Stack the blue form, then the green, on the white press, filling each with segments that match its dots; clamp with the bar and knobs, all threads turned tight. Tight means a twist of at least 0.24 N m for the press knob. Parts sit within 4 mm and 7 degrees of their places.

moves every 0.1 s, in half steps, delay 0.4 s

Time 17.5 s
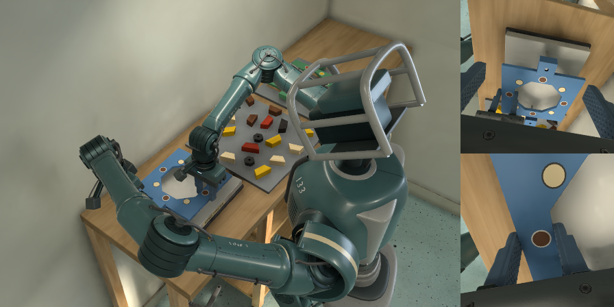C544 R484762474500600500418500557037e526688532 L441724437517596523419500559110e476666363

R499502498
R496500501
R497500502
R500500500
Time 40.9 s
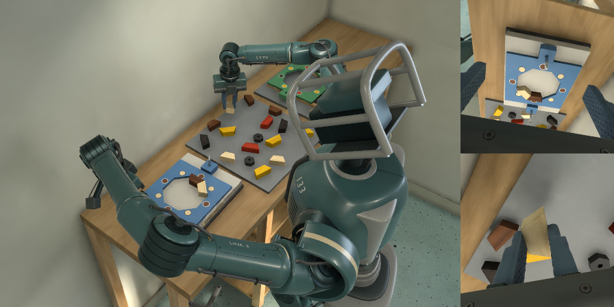C544 R499762577500600500598500521025e572698560 L441724437517596523419500559110e476666363

R447476384500432500500
R446486382500428500500
R446496382497428499500
R447500384497428499500e426490463
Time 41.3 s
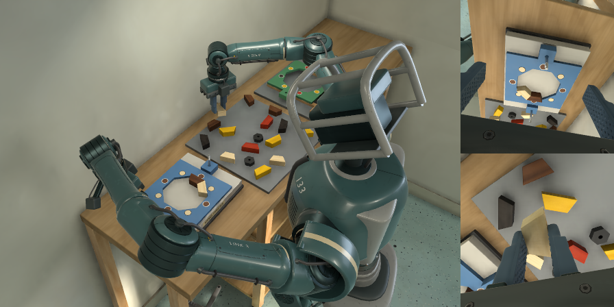C544 R490751556500600501580500560025e566692558 L441724437517596523419500559110e476666363

R448506385498430501500e425490457
R451512388498434501500
R455532398498444501500
R460550413500456500500
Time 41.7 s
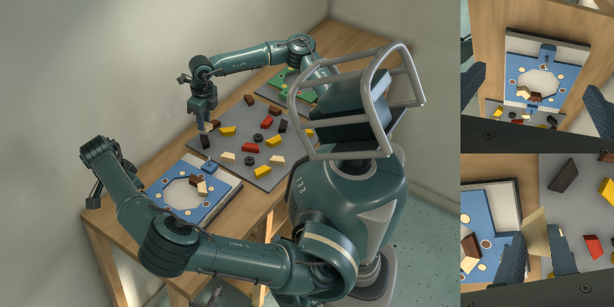C544 R478748531501600500539500592025e552690552 L441724437517596523419500559110e476666363

R468558432501470502500
R477552448499480503500
R487538470498488501500
R495526486
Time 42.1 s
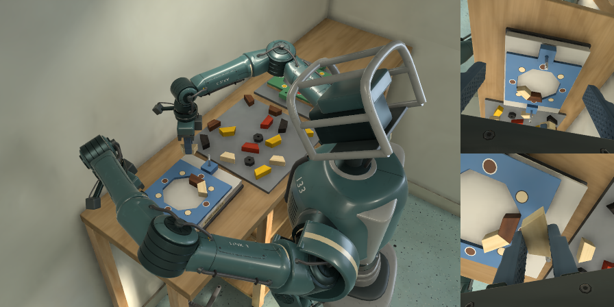C544 R468753509501600500495500600025e536689543 L441724437517596523419500559110e476666363

R498514497
hold
hold
hold
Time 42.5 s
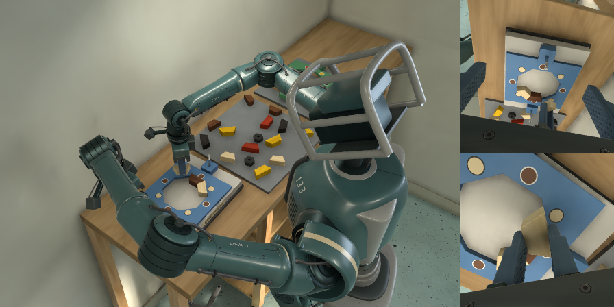C544 R464763499500600500481500598025e528695536 L441724437517596523419500559110e476666363

hold
R501512497
R501526494500502500500
R499538496
R499540498
R502528503
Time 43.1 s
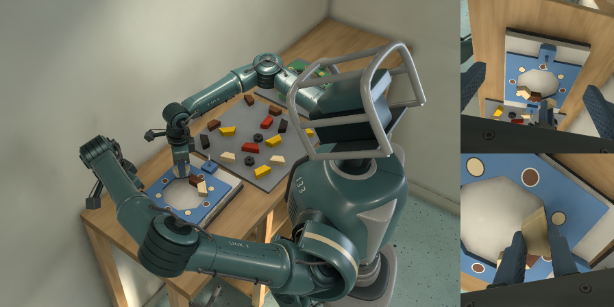C544 R464764499500600500481500598025e528696536 L441724437517596523419500559110e476666363

R505516507
hold
hold
hold
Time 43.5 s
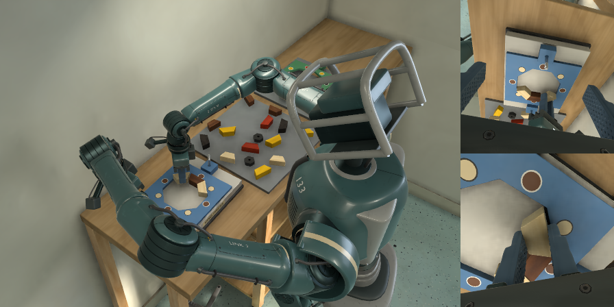C544 R464771498500600500482500598025e527699535 L441724437517596523419500559110e476666363

R500500500500500500510
hold
hold
hold
R500492500
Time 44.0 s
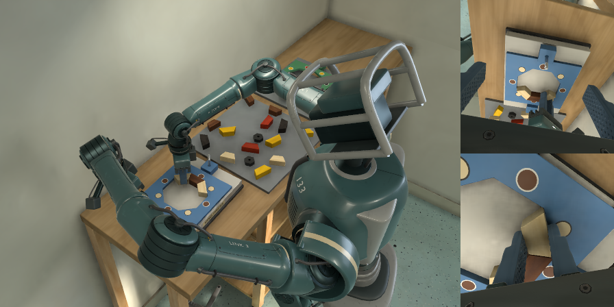C544 R464773499500600500482500598025e527700536 L441724437517596523419500559110e476666363

R500482500
R501460502
R502434503
R510422515501504502500
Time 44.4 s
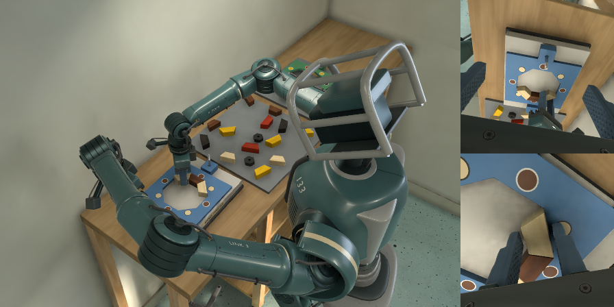C544 R464773499500600500482500598035e527700536 L441724437517596523419500559110e476666363

R527426532500508500500
R548444557500514500500e555466542
R565464577500518500500e576476555
R576480591502522499500e588490558
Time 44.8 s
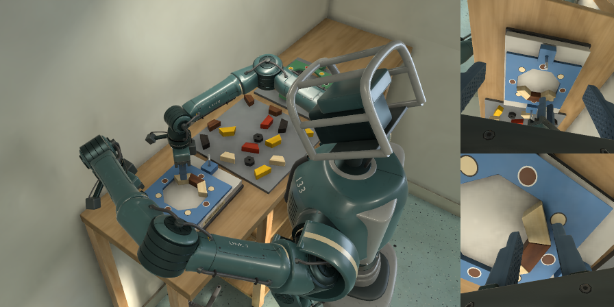C544 R464764499500600500482500598035e528696537 L441724437517596523419500559110e476666363

R580488596501524497500e596500556
R578490597499524498500e602504549
R580492596500524500500e600510541
R581494597502526499500e603514534
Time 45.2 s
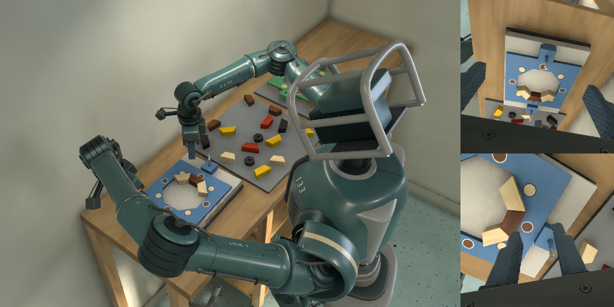C544 R473752510499600500491500600035e540689545 L441724437517596523419500559110e476666363

R581498597502526499500e600520526
R581502597499526498500e597522518
R580506596499524498500e594522511
R580512596500524500500
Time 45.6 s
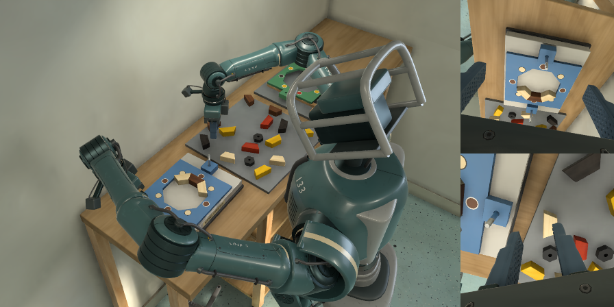C544 R490750531499600500509500600035e561690556 L441724437517596523419500559110e476666363

R577516595502524499500
R579522594502522499500
R577530595502522499500
R578536592500522500500
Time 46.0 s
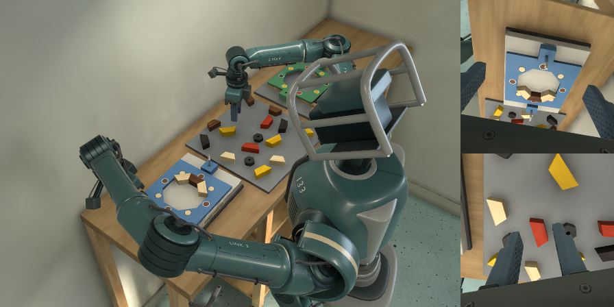C544 R507750551500600499528501596035e582695560 L441724437517596523419500559110e476666363

R574542590500520500500
R569542584502518499500
R560540573502514499500
R546532556500510500500
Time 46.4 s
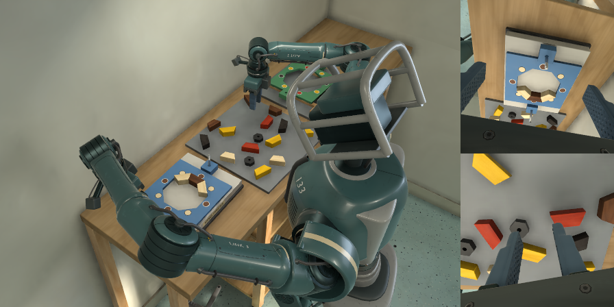C544 R524755571500600500543500590035e598701559 L441724437517596523419500559110e476666363

R529522536500506500500
R515512519502504499500
hold
R501500502
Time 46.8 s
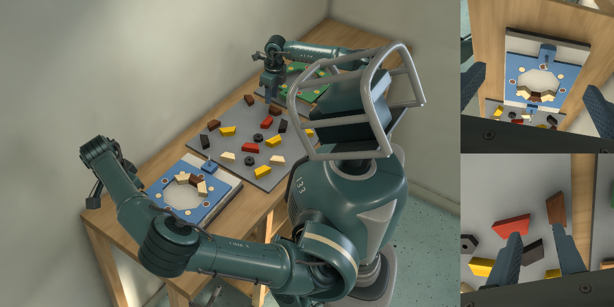C544 R539763589500600500555500584035e607705557 L441724437517596523419500559110e476666363

hold
hold
R498510497
R495524493
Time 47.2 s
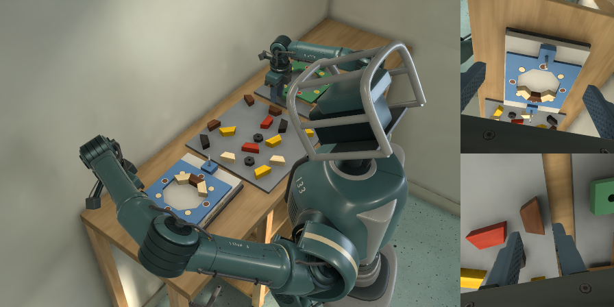C544 R543766594501600500558500582035e608706557 L441724437517596523419500559110e476666363

R493544493
R494554495
R497548495
R499534498
R500520500
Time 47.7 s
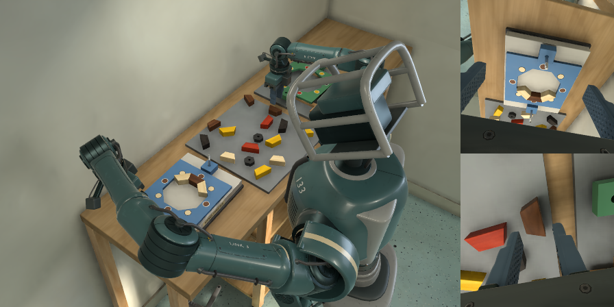C544 R543769593500600500558500582035e608706557 L441724437517596523419500559110e476666363

R500508500499500503465
hold
R500500500
hold
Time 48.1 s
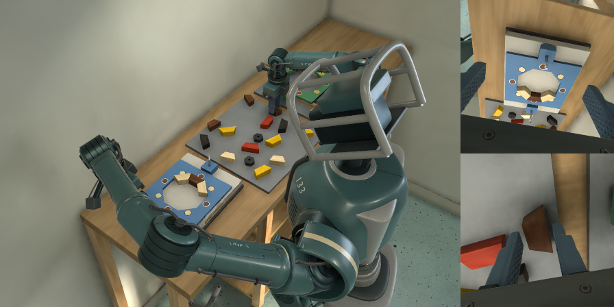C544 R542778592501600500558500582035e606706558 L441724437517596523419500559110e476666363

hold
hold
R500488500
R500470500
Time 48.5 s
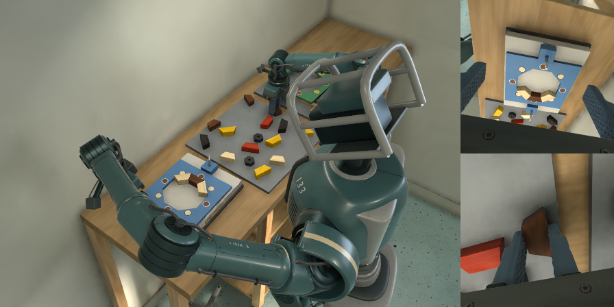C544 R542779592499600500558500582025e606706558 L441724437517596523419500559110e476666363

R497444495
R492428488502496499500
R474426469502486499500
R455432448499474498500
R436442427499466498500
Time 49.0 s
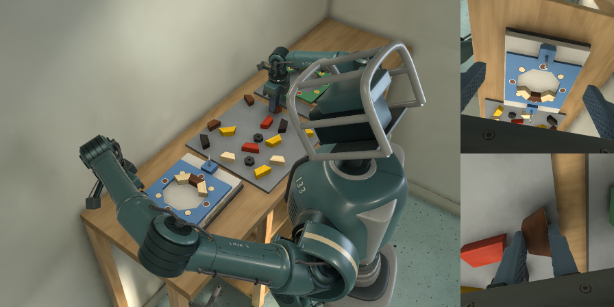C544 R542775592499600500558500582025e607706558 L441724437517596523419500559110e476666363

R425448415500460500500e455474512 Le498500501
R422454410500458500500
R418458408498456501500
R420472407497456499500
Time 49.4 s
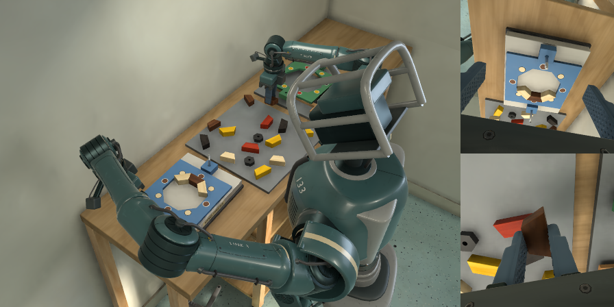C544 R535760585500600500547500588025e606705558 L441724437517596523419500559110e476666363

R419478405500456500500
R417484404500454500500
R417492404500452500500e411472493
R415496403498452501500e402468484
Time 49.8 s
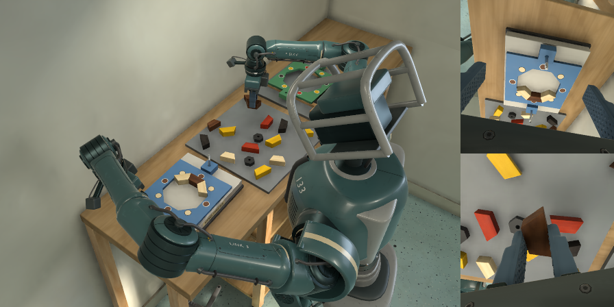C544 R518751565500600500517500598025e595699560 L441724437517596523419500559110e476666363

R415500403498452501500
R416500405498452501500
R417500404498452501500
R416500405498452501500
